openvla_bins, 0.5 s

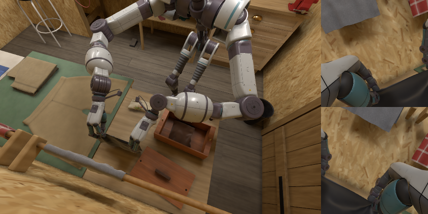R -303 137 786, 4 83 56, -27 55 -79, 0, tips 17 55 150, 32 63 154, 5 70 154. L -134 190 765, -32 71 62, 27 -56 78, 0, tips 22 -54 151, 30 -73 154, 6 -68 152. Camera 1690, 2 -48 -88

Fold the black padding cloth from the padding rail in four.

137 120 164 128 128 128 0 128 128 128 128 128 128 128 128 128 137 119 164 128 128 128 0 128 128 128 128 128 128 128 128 128
